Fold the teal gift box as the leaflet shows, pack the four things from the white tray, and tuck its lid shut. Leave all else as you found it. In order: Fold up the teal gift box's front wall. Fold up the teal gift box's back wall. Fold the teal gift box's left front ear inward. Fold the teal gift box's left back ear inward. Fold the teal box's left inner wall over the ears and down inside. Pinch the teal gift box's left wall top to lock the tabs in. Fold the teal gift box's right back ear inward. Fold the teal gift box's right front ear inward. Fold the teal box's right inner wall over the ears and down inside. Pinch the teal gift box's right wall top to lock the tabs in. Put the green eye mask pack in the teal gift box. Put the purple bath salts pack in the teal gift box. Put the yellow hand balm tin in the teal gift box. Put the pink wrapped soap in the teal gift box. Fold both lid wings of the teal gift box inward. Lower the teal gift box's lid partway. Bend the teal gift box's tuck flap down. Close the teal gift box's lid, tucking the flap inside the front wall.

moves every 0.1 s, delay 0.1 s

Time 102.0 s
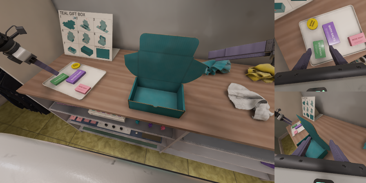C551 R569551331437554556578542547074e635528222 L376596365519594529585499447072e369529270 E511552

hold
hold
L500500500
hold
hold
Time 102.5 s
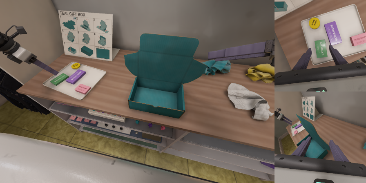C551 R569551331437554556578542547074e635528222 L375596365518594529585500448072e370528271 E511552

L500500500
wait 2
L498519496
L497538492500499500500
L497540494
L499529498
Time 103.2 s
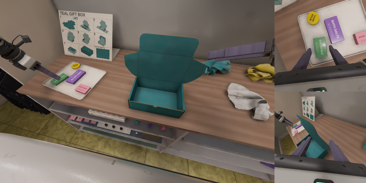C551 R569551331437554556578542547074e635528222 L375607363517594529586500448072e369530270 E511552

L500515500
L500505500
hold
L500500500500500500497
hold
hold
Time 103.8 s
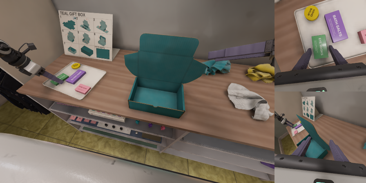C551 R569551331437554556578542547074e635528222 L374613363517594529586500448072e369532271 E511552

hold
L500500500500500500497
hold
L500500500500500500497
hold
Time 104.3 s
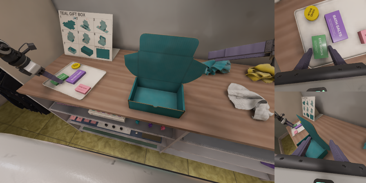C551 R569551331437554556578542547074e635528222 L374613363517594529586500448063e369532271 E511552

L500500500500500500497
hold
L500500500500500500497
hold
L500500500500500500497
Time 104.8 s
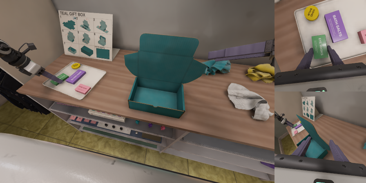C551 R569551331437554556578542547074e635528222 L374613363517594529586500448056e369532271 E511552

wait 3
L500473500
L502446500
L508437498
L517442495500499500500
L534458490500497500500
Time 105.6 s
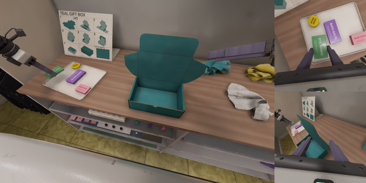C551 R569551331437554556578542547074e635528222 L376594363517594529586500448055e368530268 E511552

L552475485500496500500
L561490483499496500500
L564499482499496499500
L565503481499496499500
L565502481500496499500
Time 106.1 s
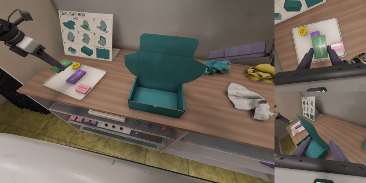C551 R569551331437554556578542547074e635528222 L403582355515594531589501455055e367530265 E511552

L565502482500496499500e508488516
L565502482500495499500
L564501482500495499500
L564502481499496499500
L564502482499496499500e529476537
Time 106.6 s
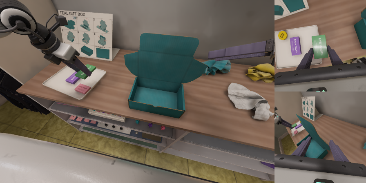C551 R569551331437554556578542547074e635527222 L438582345512594532593501463055e372523275 E511552

Re500496499 L565501482500496499500e536474539
L565501482500496499500e544476540
L564502482500496499500e551479539
L564502484499496499500e557480535
L565501485499497499500
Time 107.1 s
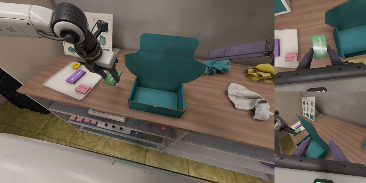C551 R569551331437554556578542547074e635527222 L477583333509594533596501470055e401508301 E511552

L566501486500497499500
L566502487
L566502487500498499500e568494513
L566502487500498499500e568496506
L566502488e567501501
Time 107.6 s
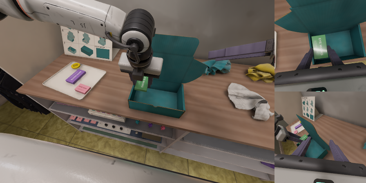C551 R569551331437554556578542547074e635527222 L510584326508594533597501475055e432504310 E511552

L563505489500499499500
L546520492
L527537496501499499500
L512548499
L503550501
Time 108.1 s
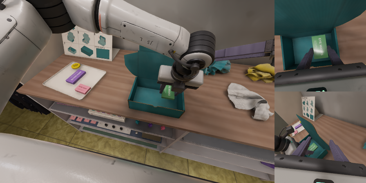C551 R569551331437554556578542547074e635527222 L538596321507594533598501478055e463512309 E511552

L499541501
L499529501500501499511
L500515500
L500504500500500500500
hold
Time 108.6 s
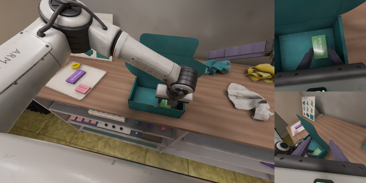C551 R569551331437554556578542547074e635527222 L538613321508594533597500478065e465520311 E511552

hold
hold
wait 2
L500500501
hold
hold
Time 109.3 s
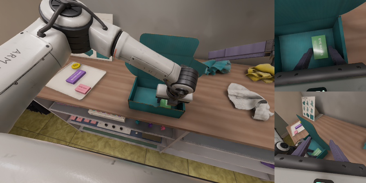C551 R569551331437554556578542547074e635527222 L538613321508594533597500478066e465520311 E511552

hold
L500473500
L499447500500500500505e490468495
L494439501
L486445502
L466464507500501501500
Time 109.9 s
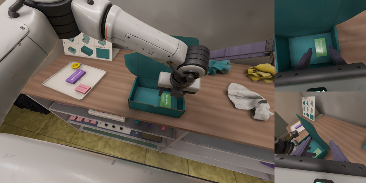C551 R569551331437554556578542547074e635527222 L537594321508594533597500478066e461509309 E511552

L446484511500502501500
L436495513
L434498513499501500500
L435499513500502500500e432502491
L435499513500502501500e434504485
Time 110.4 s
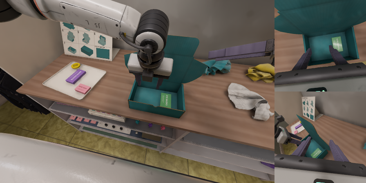C551 R569551331437554556578542547074e635527222 L510584327509594533597500475071e431504310 E511552

L435501514e436509480
L436502517500501501500e438514475
L437504520500502501500e442518471
L439506523499502501500e450520470
L440508526500502501500e457521469
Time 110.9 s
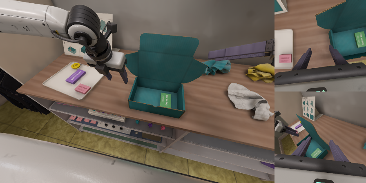C551 R569551331437554556578542547074e635527222 L475584336510594533596500472071e395510297 E511552

L441510527500502501500e464521470
L441510528500502501500e471519472
L441509528500502501500e477518475
L441509527500502501500e482516478
L441510527500502501500e487511482
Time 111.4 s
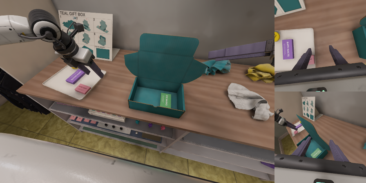C551 R569551331437554556578542547074e635527222 L442589351511594532595499468071e376522282 E511552

L441510528501502500500
L442508529501502500500
L441509528500502501500
L446508526501503501500
L467505516
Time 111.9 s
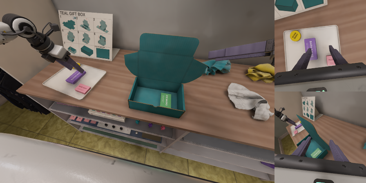C551 R569551331437554556578542547074e635527222 L409594366513594531593499464071e372527276 E511552

L489502505
hold
hold
hold
hold
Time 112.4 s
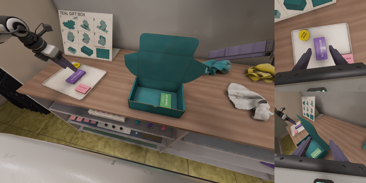C551 R569551331437554556578542547074e635527222 L401596370513594532593500462071e372527277 E511552

L500519501500500500504
L499538502
L499540502e504505508
L500529501500499500500e503502505
L501514500e502501504
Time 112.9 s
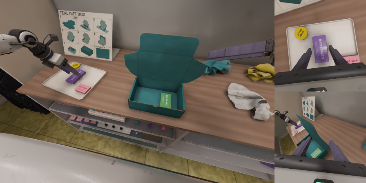C551 R569551331437554556578542547074e635527222 L401608371513594531593500462075e374529278 E511552

L500505499
hold
L499500500500500500497
hold
hold
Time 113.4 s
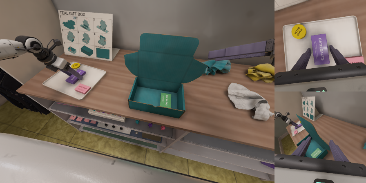C551 R569550331437554556578542547074e635527222 L401612371513594532593500463075e374529279 E511552

L501500500500500500497
hold
L500500500500500500497
hold
L500500500500500500497
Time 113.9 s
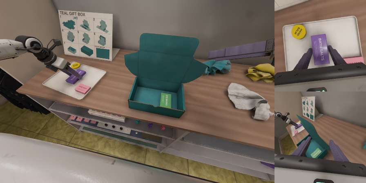C551 R569551331437554556578542547074e635527222 L401612371513594532593500463066e374529279 E511552

hold
L500500500500500500497
hold
L500500500500500500497
hold
hold
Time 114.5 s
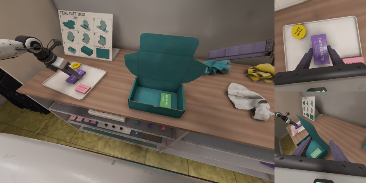C551 R569551331437554556578542547074e635527222 L401612371513594532593500463059e374529279 E511552

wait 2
L500474500
L501448500
L506437497
L515443493
L531458486500499500500
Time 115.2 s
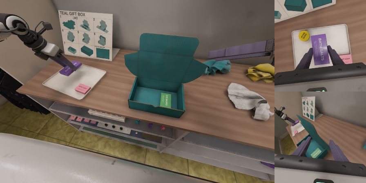C551 R569550331437554556578542547074e635527222 L403591370513594532593500463059e373527277 E511552

L546474478500498500500e501489499
L555488474500497500500e502490501
L558497473500497500500
L559502472499498500500
L559502472499498500500
